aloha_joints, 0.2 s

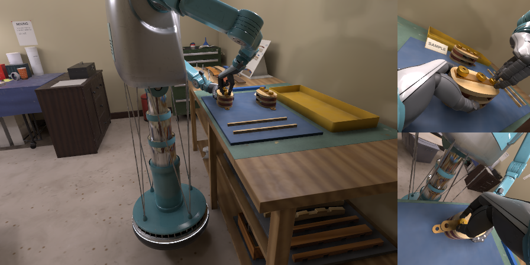R joints 60 43 -91 99 101 -60 -80, 316 -133 949, 0 0 -100, -55 84 0, 7, tips 11 30 124, 16 60 125, 6 45 63. L joints 30 25 -84 75 20 15 97, 341 -60 901, -26 -92 -31, -97 25 7, 71, tips 18 -4 124, 22 -92 125, 4 -88 125. Torso joints 467. Base. Camera -218 -1164 1266, 32 85 -41, 93 -37 -5
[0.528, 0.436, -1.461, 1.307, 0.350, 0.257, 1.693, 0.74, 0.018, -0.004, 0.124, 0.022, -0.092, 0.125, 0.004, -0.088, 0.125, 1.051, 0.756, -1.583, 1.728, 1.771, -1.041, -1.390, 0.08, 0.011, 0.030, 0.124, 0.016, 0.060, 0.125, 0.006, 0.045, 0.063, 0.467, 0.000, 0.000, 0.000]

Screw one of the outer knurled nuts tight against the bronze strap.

[0.520, 0.432, -1.454, 1.308, 0.351, 0.250, 1.689, 0.58, 0.017, -0.016, 0.124, 0.022, -0.081, 0.126, 0.002, -0.085, 0.125, 1.051, 0.754, -1.581, 1.719, 1.770, -1.034, -1.381, 0.00, 0.013, 0.034, 0.123, 0.016, 0.056, 0.124, 0.006, 0.045, 0.063, 0.467, 0.000, 0.000, 0.000]
